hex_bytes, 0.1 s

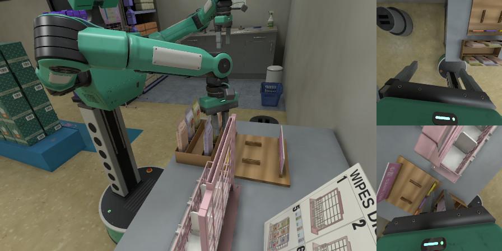R 75 356 556, 5 99 -12, -92 -1 -40, 23. L 159 169 1044, 0 100 0, -49 0 -87, 110. Base. Camera 562, -5 51 86, 100 9 0

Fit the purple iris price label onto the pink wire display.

76C7828287E77D18DEC9F8007FA802800800800000800800800
